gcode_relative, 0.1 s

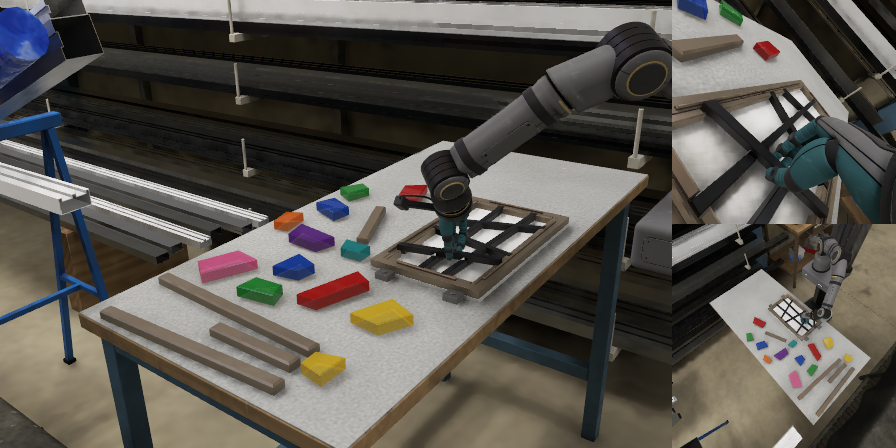R 470 234 32, 3 -2 -100, 24 -97 2, 7, tips 13 27 104, 19 46 106, 3 47 105. Base. Camera -114 1217 575, 61 -69 -39, -76 -64 -4

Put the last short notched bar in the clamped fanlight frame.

G91 G1 X-0.2 Y-0.2 Z-2.3 A0.0 B0.0 C0.0 S0.0
